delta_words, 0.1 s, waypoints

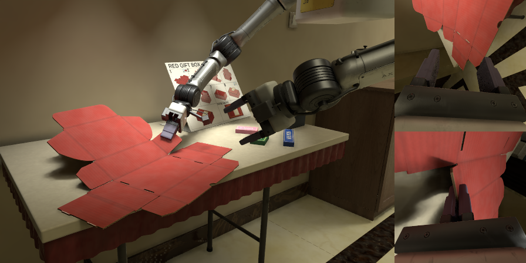R -94 288 982, -36 66 -65, 1 -70 -72, 2. L 93 162 654, -72 53 44, 45 85 -28, 64. Base. Camera 338, 0 27 96, 100 -1 0

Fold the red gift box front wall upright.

R right 11 up 2 near 2 tipaway 4 ccw 5 tipleft 17 close 2 L left 9 down 22 away 6 ccw 1 tipright 1 B500500500
